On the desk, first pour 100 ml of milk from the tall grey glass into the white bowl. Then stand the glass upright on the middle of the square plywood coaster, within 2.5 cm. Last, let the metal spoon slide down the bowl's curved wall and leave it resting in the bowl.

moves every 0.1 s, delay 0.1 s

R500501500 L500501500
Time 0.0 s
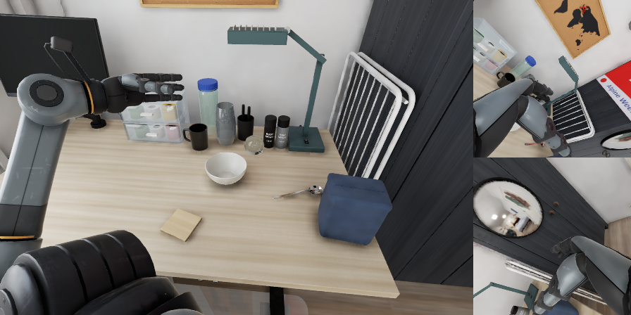C537 R610570300469507595593525529096t517487622i529606624m506607625r482607621e595600168 L465544373600506508509477403096t517513622i529394624m506393625r482393621e409601283

Lt500501499i500498499
Lt500508497i501491496m500495498r500498499
Lt500515492i502484491m500490494r499492495
Lt500519489i502479486m500482488r498485490
Lt500516488i502483487m500482486r498483488
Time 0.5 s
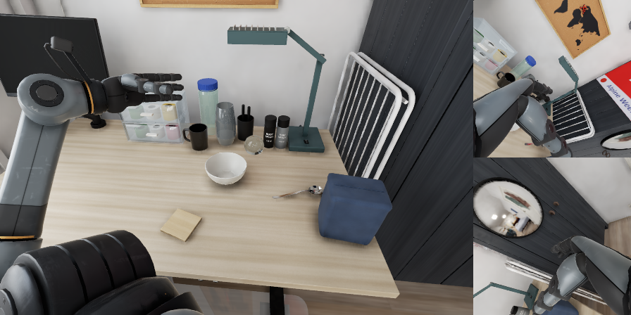C537 R610570300469507595593525529096t517487622i529606624m506607625r482607621e595600168 L465544373600506508509477403096t517521619i530387621m506388622r482390619e409601283

hold
Lt500505495i501496494m500493494r499492494
Lr499495495
Lt500500499i500500499m500499499r500497497
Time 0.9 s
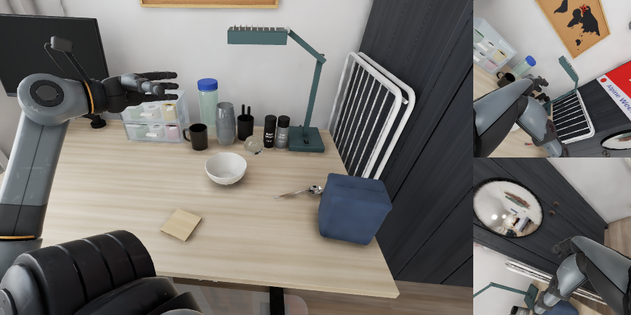C537 R610570300469507595593525529096t517487622i529606624m506607625r482607621e595600168 L465544373600506508509477403096t517536607i532371608m506370608r480373607e409601283

L500502503500499501500
L501504507
L502508517500497503500t500499501r500502502
L503512528500494506500t500495504i500503502m500502501r500504504
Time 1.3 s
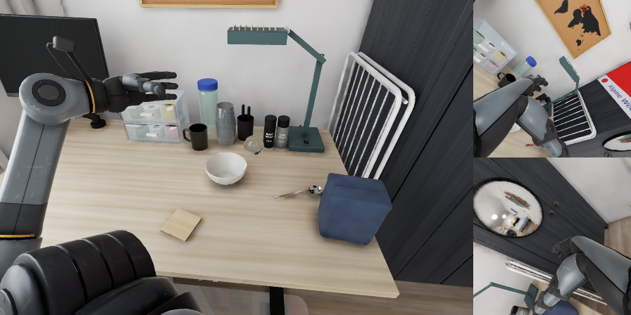C537 R610570300469507595593525529096t517487622i529606624m506607625r482607621e595600168 L465545374599507509510477403096t517536607i532371607m506369607r480370604e409601283

L504515536499492508500t500496503i499504504m500505504
L504518542499491509500t500497502m500504504r500503503
L505519546499490509500t500497504i500503504m500504504r500504503
L505520547499490509500i499505504m500504504r500504503
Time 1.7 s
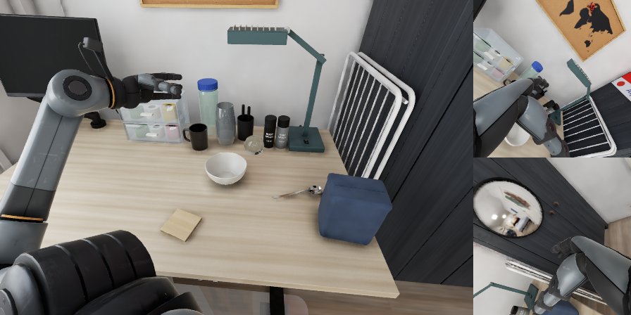C537 R610570300469507595593525529096t517487622i529606624m506607625r482607621e595600168 L466551389597517518522478405096t517532610i531374610m506373611r480374608e407596290

L505520547499490510500t500495504i499506504m500505504r501505504
L505519546500490510500i500503502m500502502
L506519546500490510500t500493504i500505503m500501500r500505503
L506520547499489510500t500502500i500502502m500503502r500503502
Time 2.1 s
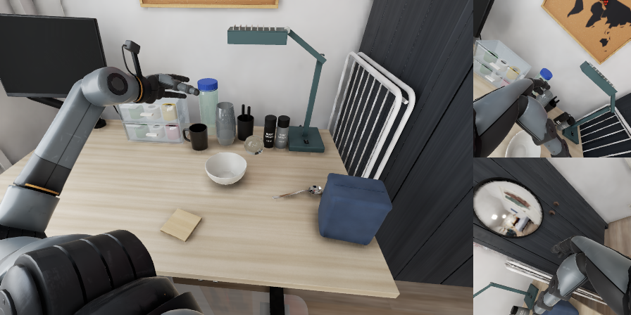C537 R610570300469507595593525529096t517487622i529606624m506607625r482607621e595600168 L468559410590530531537482409096t517527615i531380614m506378615r481380613e406588301

L505520547499489510500t500499500i499505503m500505503r501505503
L505519547500490510500t500499500i499504503m500505504r500504503
L506519547500490510500t500493502i499505503m500504503r500505503
L507520547499490510500t500495502i500504503m500504503r500504503
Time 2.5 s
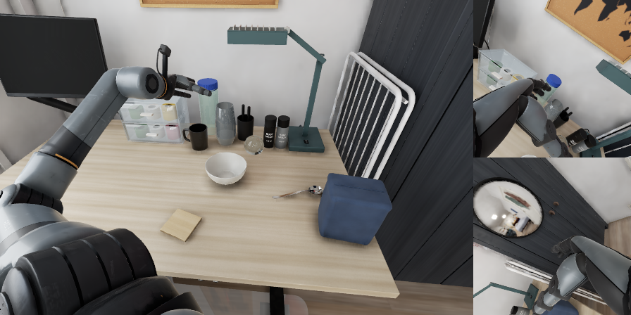C537 R610570300469507595593525529096t517487622i529606624m506607625r482607621e595600168 L470567430580543543552487416096t517525616i530385618m506382618r481385616e410578313

L507520547499490510500t500496502i499505503m500505503r500505503
L506519545500490509500t500498501i499505503m500505503
L505516540500491508500t500497502i499505503m500505503r500504502
L504513534500492507500t500495503m500502502
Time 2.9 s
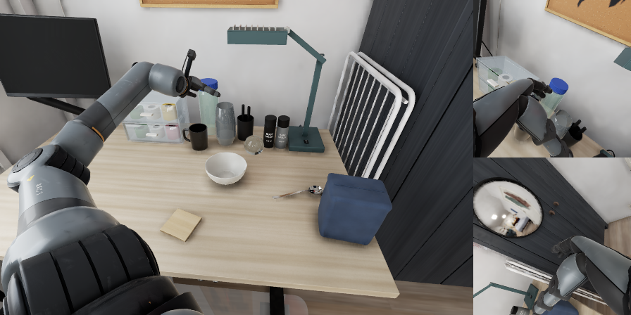C537 R610570300469507595593525529096t517487622i529606624m506607625r482607621e595600168 L473576451567553552564494424096t517519619i529390622m506388622r482390620e419568327

L504509525500494505500t500492502i499508503m500505502
L503507516500496504500t500498500i500501500m500503501
L502504508t500494502i500502501
Lt500501500i500497499
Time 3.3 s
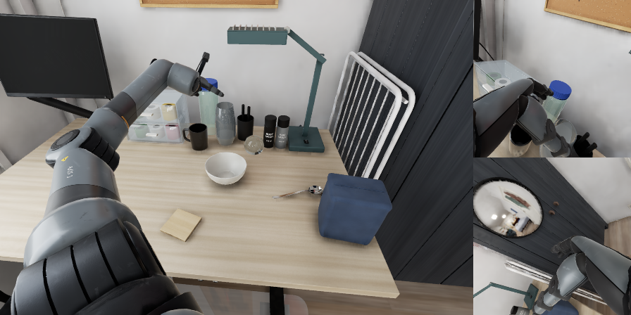C537 R610570300469507595593525529096t517487622i529606624m506607625r482607621e595600168 L473580462557559557571500430096t517512621i529397624m506393624r482393621e430566335

L500501500
Lt500502500
hold
hold
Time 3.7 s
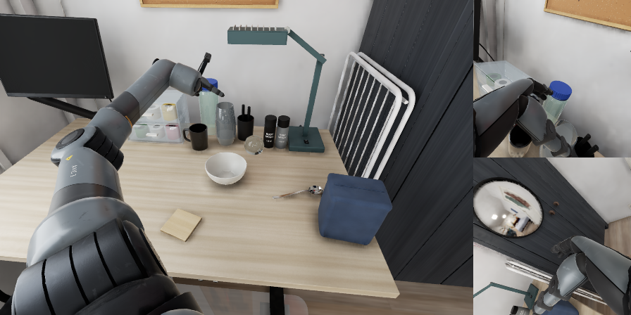C537 R610570300469507595593525529096t517487622i529606624m506607625r482607621e595600168 L473580463557559558571500430096t517513622i529394623m506393624r482393621e431566336

hold
L501502499
hold
hold
hold
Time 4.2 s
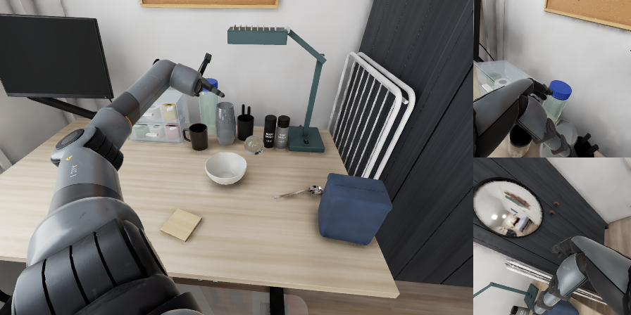C537 R610570300469507595593525529096t517487622i529606624m506607625r482607621e595600168 L474580463557559558571500430096t517513622i529394623m506393624r482393621e430566336

R500503500 L500503500e501505500
R500509500e500508500 L500509500e501511500
R500517500e500516500 L500517500e500516500
R500524500e499521499 L500524500e500520500
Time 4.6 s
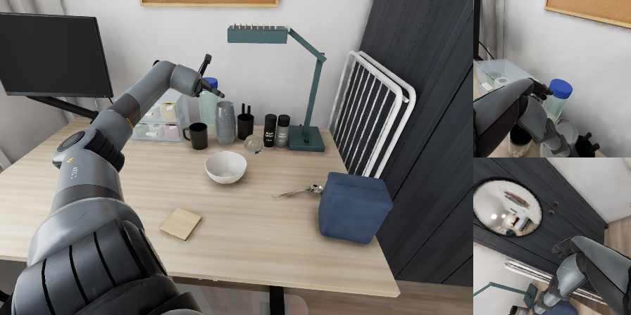C537 R610571300469507595593525529096t517487622i529606624m506607625r482607621e595600168 L474582463557559558571500430096t517513622i529394623m506393624r482393621e431567336

R500526500e499521499 L500525500e500521500
R500524500e499520499 L500523500e500521500
R500520499e500519500 L500520500e500519500
R500520499e501519500 L500520500e500519500
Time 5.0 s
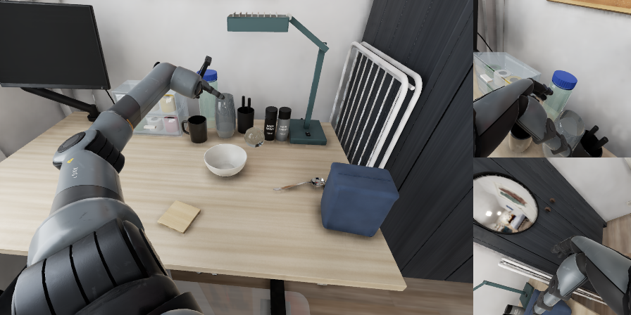C537 R611572303468507595592525529096t517487622i529606624m506607625r482607621e596599170 L474582465556559558572500430096t517513622i529394623m506393624r482393621e431566338

R500521500e501520500 L500520500e500520500
R500522500e501521501 L500522500e500521500
R500521500e501521501 L500521500e500521500
R500518500e502520502 L500518500e500519500
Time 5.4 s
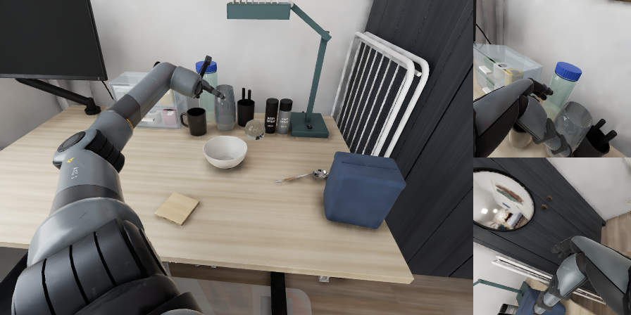C537 R607571304469507595593525528096t517487622i529606624m506607625r482607621e590599171 L472582468557559557571500429096t517513622i529394623m506393624r482393621e428566341

R500511500e502514502 L500511500e500513500
Le500505500
hold
hold
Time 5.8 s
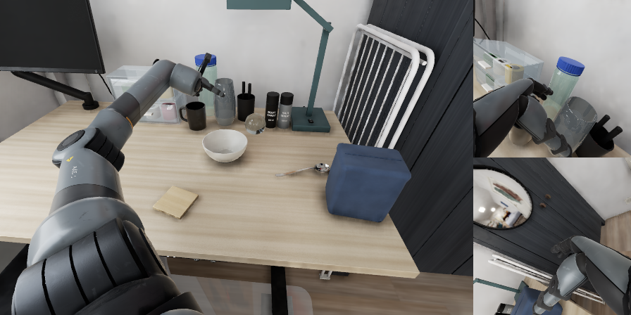C537 R610572299469507595593525528096t517487622i529606624m506607625r482607621e594602167 L474582462557559558571500430096t517513622i529394623m506393624r482393621e430568335

hold
hold
R500501500 L502503501
L505506503
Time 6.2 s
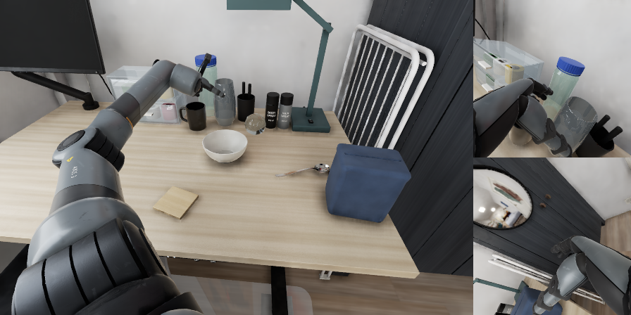C537 R610572299469507595593525528096t517487622i529606624m506607625r482607621e594602167 L474582462557559558571500430096t517513622i529394623m506393624r482393621e430568335

L509511507500501500500
L513516511500501501500
L517519514499501501500
L519520515499502501500
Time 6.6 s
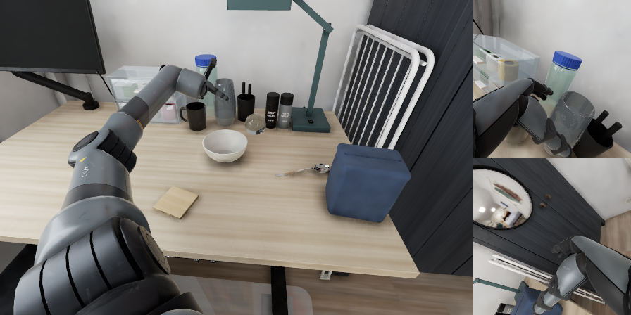C537 R610572299469507595593525528096t517487622i529606624m506607625r482607621e594602167 L478587465557559557570500429096t517513622i529394623m506393624r482393621e435571337

L519519516
L518517515
L515513513
L512509510
